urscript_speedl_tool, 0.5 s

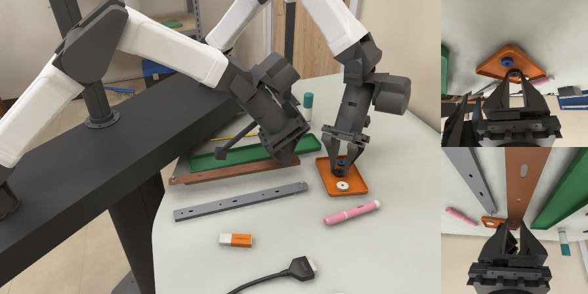R 106 499 607, 58 81 8, -15 0 99, 26. L 229 527 590, -31 81 -49, 84 -1 -55, 24. Camera 544, -5 60 80, 100 8 0

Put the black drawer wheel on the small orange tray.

speedl(in_tool([0.004, 0.001, 0.011, -0.01, -0.01, 0.00]), a=5) # right
rq_move(202) # right
speedl(in_tool([-0.002, -0.004, -0.002, 0.01, -0.01, 0.00]), a=5) # left
rq_move(133) # left
